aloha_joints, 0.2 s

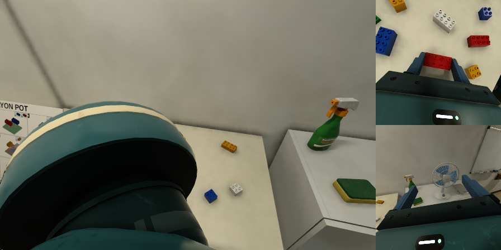R joints 49 63 -4 132 -113 61 11, 456 -237 1253, 89 45 -7, 45 -84 30, 110. L joints -48 1 72 118 -96 83 -70, 111 480 778, 64 -16 -75, -23 -97 1, 62. Torso joints 348. Base. Head 62 38. Camera 70 76 1288, 37 70 -61, 88 -47 0
[-0.835, 0.026, 1.256, 2.062, -1.669, 1.453, -1.214, 0.57, 0.848, 1.097, -0.063, 2.308, -1.967, 1.061, 0.195, 1.00, 0.348, 0.000, 0.000, 0.000, 1.081, 0.662]

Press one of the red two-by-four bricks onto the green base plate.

[-0.847, 0.040, 1.339, 2.158, -1.649, 1.473, -1.044, 0.47, 0.848, 1.097, -0.063, 2.308, -1.967, 1.061, 0.195, 1.00, 0.347, 0.000, 0.000, 0.000, 1.080, 0.662]
